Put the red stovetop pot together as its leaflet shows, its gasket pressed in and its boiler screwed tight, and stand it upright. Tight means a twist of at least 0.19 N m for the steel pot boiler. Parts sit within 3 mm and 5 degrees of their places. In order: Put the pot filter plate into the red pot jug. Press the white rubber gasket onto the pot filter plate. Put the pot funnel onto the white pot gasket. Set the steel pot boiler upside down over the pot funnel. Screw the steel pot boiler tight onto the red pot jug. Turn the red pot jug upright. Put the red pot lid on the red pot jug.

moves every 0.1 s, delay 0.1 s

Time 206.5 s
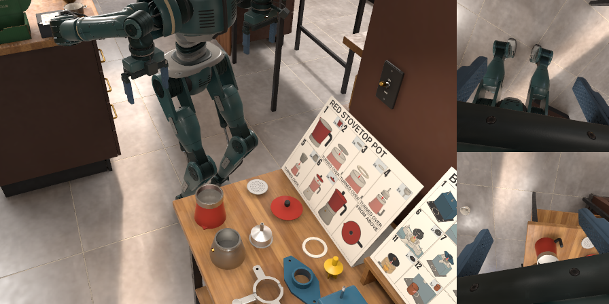C542 R440683518500600500574500567110e377648554 L524679583500600500425500434110e578635635

hold
B501499499
B503496497
B507492495
B510488493
B513484490
B516480487
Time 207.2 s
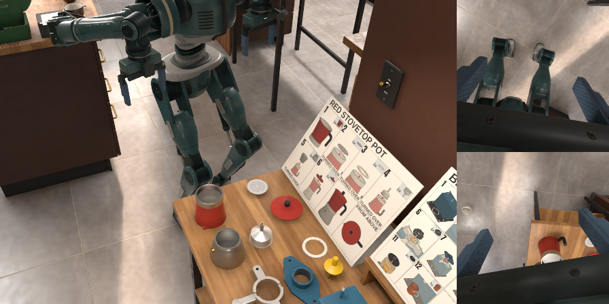C542 R437683514500600500575500566110e374648550 L522679577500600500424500435110e577635626

B520477485
B522474483
B524471481
B526469479
B528466478
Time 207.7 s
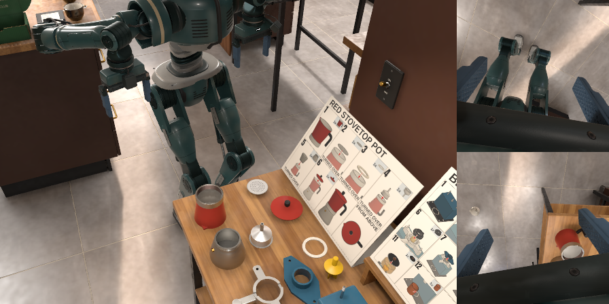C542 R425682498500600500579500561110e365648538 L514679557500600500420500440110e572635600

B529464477
B531463476
B532462475
B532461475
B532461475
